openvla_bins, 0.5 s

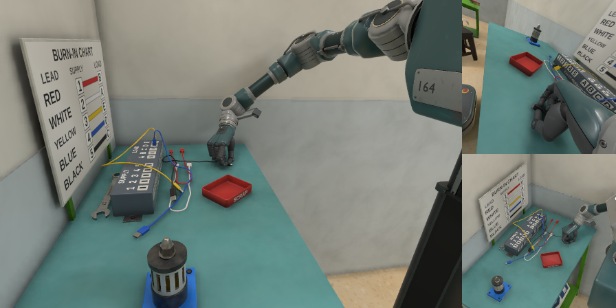R -15 43 870, 8 99 12, -47 15 -87, 1, tips 18 34 106, 18 57 108, 6 44 67, -10 41 60, -21 40 55. Base. Camera 1194, 4 -92 -39

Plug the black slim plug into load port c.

134 129 126 136 86 100 0 128 130 127 129 127 127 128 129 126 128 129 127 128 129 126 128 128 128
